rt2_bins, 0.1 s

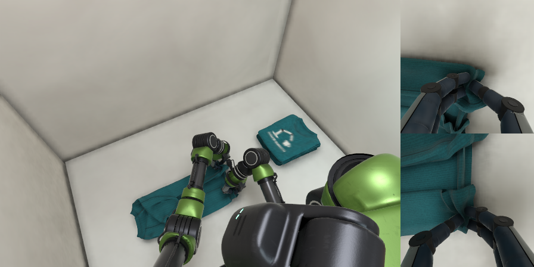R 411 -195 36, 2 2 -100, -5 -100 -2, 0, tips 0 -13 145, 12 4 147, -12 4 146. L 547 -197 35, 0 3 -100, 3 -100 -3, 0, tips 0 11 144, 12 -4 147, -12 -4 146. Base. Camera 41 99 1107, 53 -23 -82, -44 -90 -4

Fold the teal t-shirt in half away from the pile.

0 127 131 135 130 125 128 255 128 128 128 128 128 128 128 128 128 128 131 135 129 128 128 255 128 128 128 128 128 128 128 128 128 128 128 128
